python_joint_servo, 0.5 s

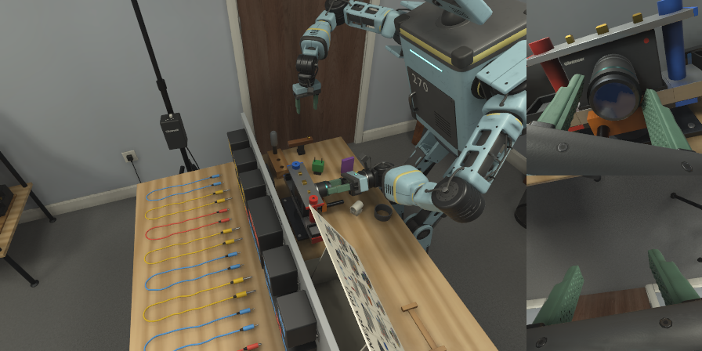R joints 124 64 -123 114 -94 68 -45, 425 -344 124, 0 0 -100, 100 7 0, 69. L joints 76 34 -108 107 -44 -87 -96, 524 139 114, 100 -1 1, 0 -87 -49, 61. Torso joints 452. Base. Camera 857 885 937, -12 -73 -68, -97 24 -9
right.servo_j([2.156, 1.117, -2.144, 1.989, -1.639, 1.186, -0.779])
right.gripper.move(0.069)
left.servo_j([1.321, 0.592, -1.884, 1.871, -0.775, -1.524, -1.682])
left.gripper.move(0.061)
torso.move(0.452)
base.move(0.000, 0.000, 0.000)

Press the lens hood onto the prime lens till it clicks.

right.servo_j([2.158, 1.118, -2.144, 1.990, -1.639, 1.187, -0.779])
left.servo_j([1.332, 0.665, -1.879, 2.062, -0.613, -1.546, -1.755])
left.gripper.move(0.078)
